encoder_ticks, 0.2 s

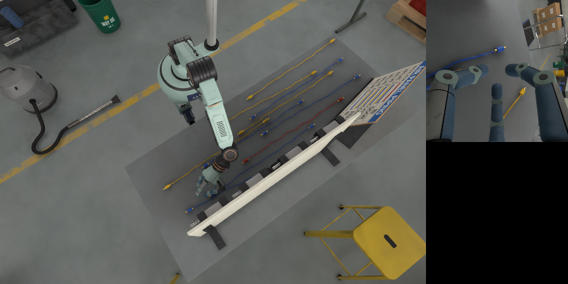R joints 10 43 86 102 -48 4, 587 -301 912, 20 -79 -58, -76 -50 42, 29, tips 0 -23 146, 20 11 147, -20 11 147. Torso joints 243. Base. Camera 844 -285 2083, -35 13 -93, 54 84 -8
2166,2533,3024,3212,1505,2097,29,0,-23,146,20,11,147,-20,11,147,243,0,0,2048

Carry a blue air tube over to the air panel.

2183,2547,2999,3214,1516,2078,20,0,-18,146,17,9,147,-17,9,147,243,0,0,2048
